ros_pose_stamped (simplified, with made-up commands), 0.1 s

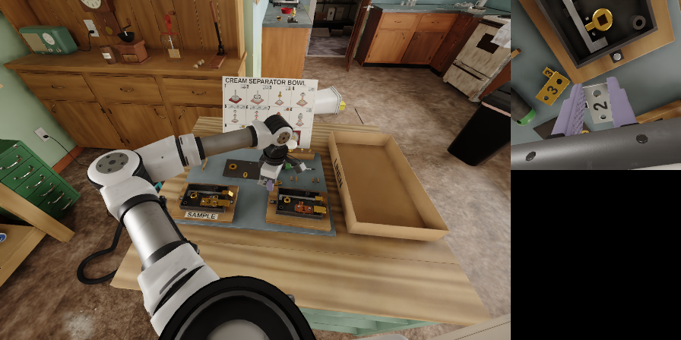R 655 -162 88, 1 0 -100, -83 56 -1, 27. Base. Camera 248 -17 612, 67 -14 -73, -21 -98 0
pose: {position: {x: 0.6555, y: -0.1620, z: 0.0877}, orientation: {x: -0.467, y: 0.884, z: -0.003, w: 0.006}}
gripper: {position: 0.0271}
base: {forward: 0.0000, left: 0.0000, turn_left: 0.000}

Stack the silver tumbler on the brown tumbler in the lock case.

pose: {position: {x: 0.6179, y: -0.2041, z: 0.0877}, orientation: {x: -0.509, y: 0.861, z: 0.000, w: 0.003}}
gripper: {position: 0.0012}
base: {forward: 0.0001, left: 0.0000, turn_left: 0.000}
